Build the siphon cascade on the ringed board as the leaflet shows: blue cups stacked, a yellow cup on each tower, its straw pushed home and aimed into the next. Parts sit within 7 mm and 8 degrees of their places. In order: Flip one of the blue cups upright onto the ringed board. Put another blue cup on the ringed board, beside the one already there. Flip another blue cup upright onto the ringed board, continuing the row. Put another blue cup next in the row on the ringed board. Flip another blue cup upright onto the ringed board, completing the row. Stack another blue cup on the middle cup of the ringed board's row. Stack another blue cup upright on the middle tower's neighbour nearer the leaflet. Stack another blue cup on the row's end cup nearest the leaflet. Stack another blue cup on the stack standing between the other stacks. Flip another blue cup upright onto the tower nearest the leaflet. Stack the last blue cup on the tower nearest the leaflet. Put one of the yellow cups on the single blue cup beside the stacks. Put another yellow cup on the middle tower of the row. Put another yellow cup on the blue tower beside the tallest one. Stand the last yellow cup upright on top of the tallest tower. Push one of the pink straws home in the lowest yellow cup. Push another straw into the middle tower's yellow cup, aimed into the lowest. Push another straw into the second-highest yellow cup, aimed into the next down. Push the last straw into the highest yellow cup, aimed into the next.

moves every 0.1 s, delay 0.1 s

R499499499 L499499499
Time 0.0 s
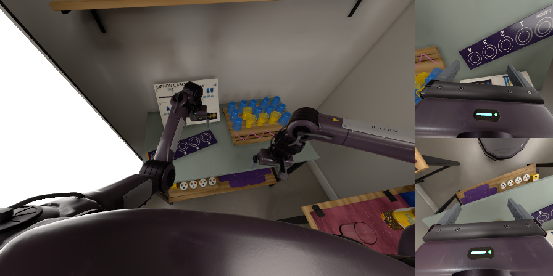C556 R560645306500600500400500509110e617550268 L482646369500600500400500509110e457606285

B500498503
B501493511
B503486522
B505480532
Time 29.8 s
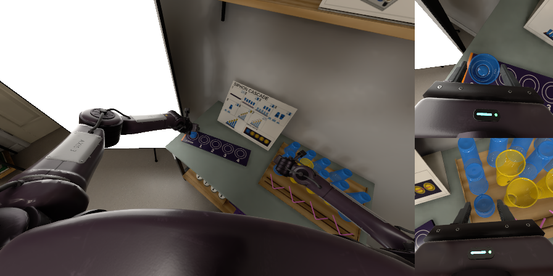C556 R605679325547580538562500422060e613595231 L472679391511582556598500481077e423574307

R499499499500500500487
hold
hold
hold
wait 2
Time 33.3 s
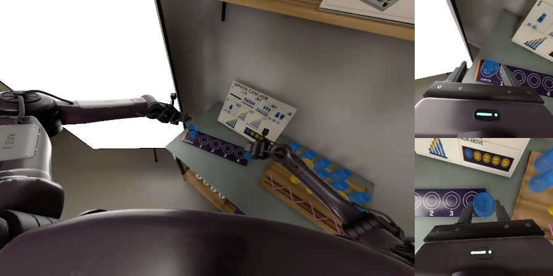C556 R558667344517586548595499468048e599606246 L462645385519577561596499472077e397554299

R448498521500488501500 L484468491502502499500
R449498521501488501500e473504528 L484468491502502499500
R448499520501487501500e473501527 L485468490502502499500
R448500520502486501500e473498528 L485468489502502499500
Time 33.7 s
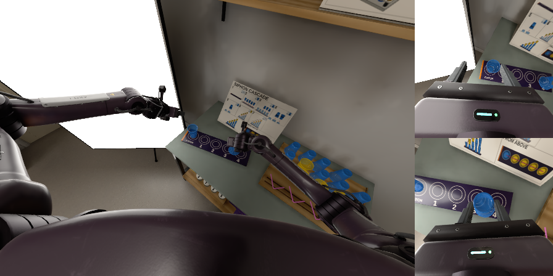C556 R535667354507586551599500486048e588608259 L454631381522574564595499469077e387548291

R449499521502485501500 L485468490502502500500
R450500521503483501500 L485468490503502500500
R450501521504480502500 L485469490503502499500
R456503520505477501500 L486471490503502499500
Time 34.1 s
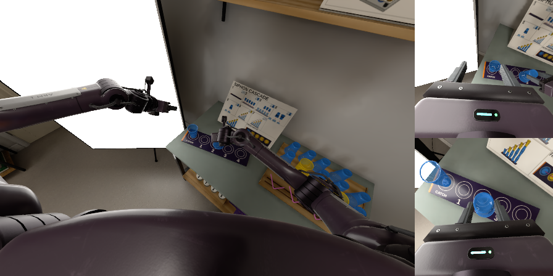C556 R512667364494584553600501510048e577606271 L448617377524571566594499466077e379545280

R464504518506477501500 L489474491503502500500
R477506513505484501500 L493480494503503500500
R491507507502493501500 L497487497503503499500
R499505503501498501500 L499493498
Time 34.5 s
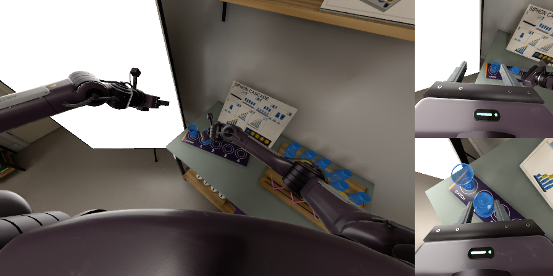C556 R496669372477580555592500539048e569602280 L442606374527568568593500463077e374544271

L501497498501500500500
hold
R501499498
L500500499
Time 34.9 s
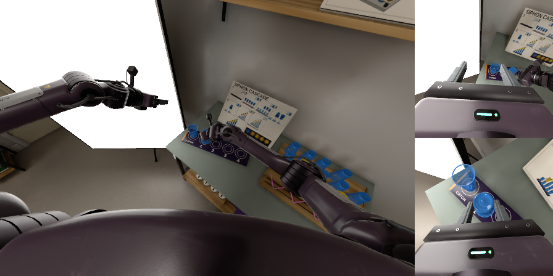C556 R495671373475580555591500541048e568602281 L442605373529566569592500462077e373545269

hold
hold
R502499498
hold
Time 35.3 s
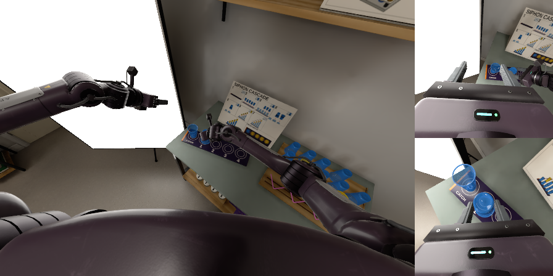C556 R495671373475580555591500541048e568602280 L442605374529566569592500462077e373545269

R502499498
hold
hold
hold
R499503503
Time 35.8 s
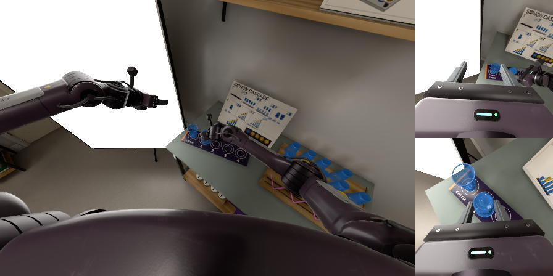C556 R495671373475580555591500541048e569602280 L442605374529566569592500462077e373545269

R498507507
R496511511
R495513514
R496513511500500500500
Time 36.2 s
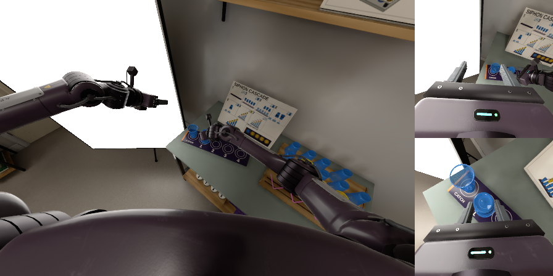C556 R494674376475580555591500541048e564601282 L442605374529566569592500462077e373545269

R499512505
R501509501
R501506499500500500500
R501503498
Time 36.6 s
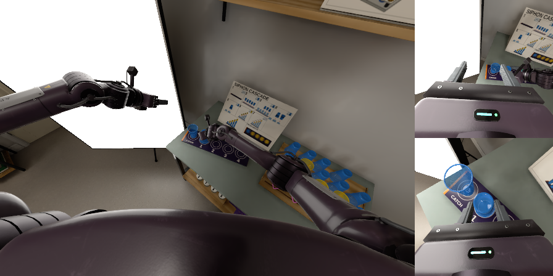C556 R493680379475580555591500541048e557600284 L442605373529566569592500462077e373545269

R500501498500500500512
hold
hold
R501499499
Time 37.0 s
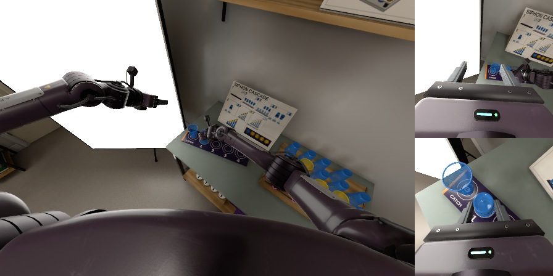C556 R493681380476580554591500541055e556600284 L442605374529566569592500462077e373545269

hold
hold
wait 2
R501496498
R501493498
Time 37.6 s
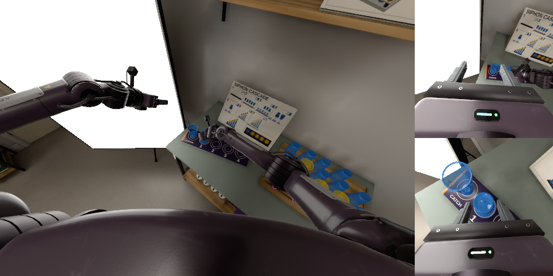C556 R493681380476580554591500541060e556600284 L442605373529566569592500462077e373545269

R501486499
R503479498
R514477492500501500500e521503495
R527479485499503500500e531507488
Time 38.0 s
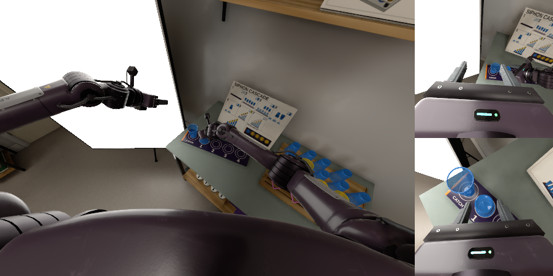C556 R493676379476580554591500541060e560599284 L442605373529566569592500462077e373545269

R538489478496506501500
R544499474495510501500
R547505471494513501500
R547506471494514501500
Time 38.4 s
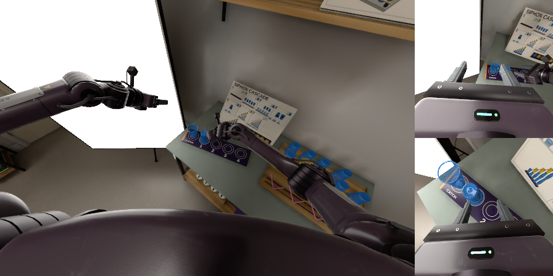C556 R508670371480582553595502532060e575603277 L442605373529566569592500462077e373545269

R547506471494514501500
R547506470494515501500
R547507470494515500500e520505473
R547507471495515500500
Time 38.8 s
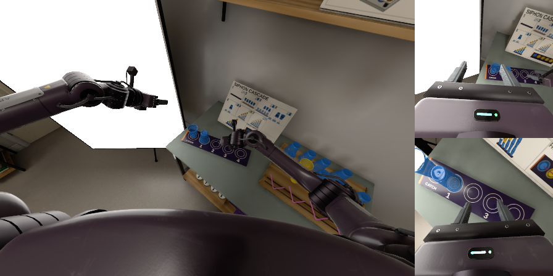C556 R528673359490587549599506511060e588605265 L442605374529566569592500462077e373545269

R547507471495516500500
R547506471495516500500
R547507470496516500500
R546507470496517499500
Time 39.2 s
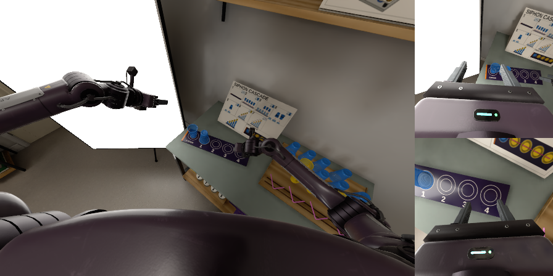C556 R549676346501590543599506486060e597605253 L441605374529566569592500462077e373545269

R546506470496518499500
R545506471497519499500e511497477
R542507473497520498500e506500479
R535506476498520498500
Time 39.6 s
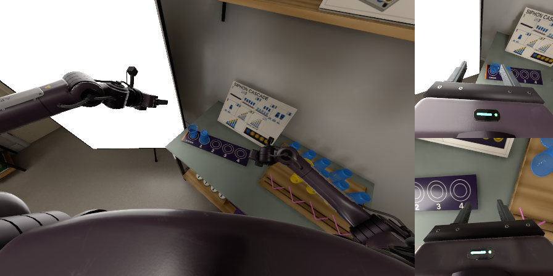C556 R569679333513592537591503460060e604603242 L441605374529566569592500462077e373545269

R525504482499517498500
R515502488499513498500
R507501494
hold
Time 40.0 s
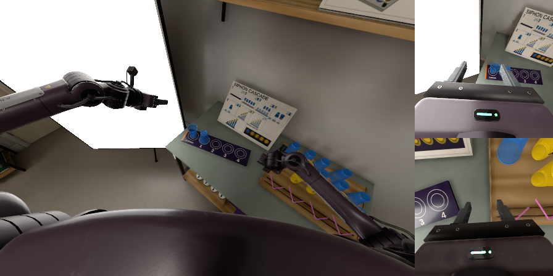C555 R580681326524593530578500438060e605604236 L441605374529566569592500462077e372545269

hold
hold
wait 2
R499499500500501500500
hold
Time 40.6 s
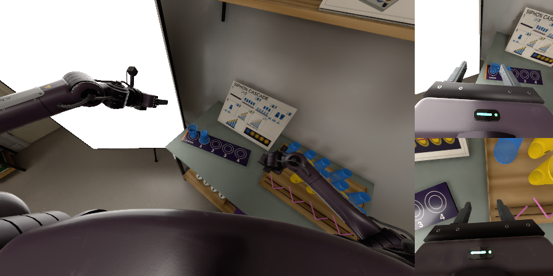C556 R581681325524593529577500437060e605604236 L441605374529566569592500462077e373545269

hold
hold
B500500499
B500499489
B500498472
